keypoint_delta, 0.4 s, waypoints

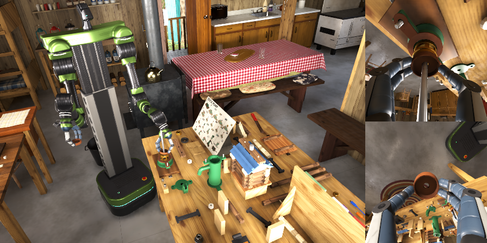R -657 821 1154, 12 99 -1, 8 0 100, 47, tips 0 -32 146, 12 33 147, -12 30 146. L -192 1065 1332, -14 93 -35, 93 0 -37, 51, tips 0 34 145, 12 -35 147, -12 -34 147. Base. Camera 1190, -4 54 84, 100 7 0

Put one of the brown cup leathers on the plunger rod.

R500500500501500505500500496t500502500i500498499m500499500 L500501500488500506512500496t500500500 B500500500
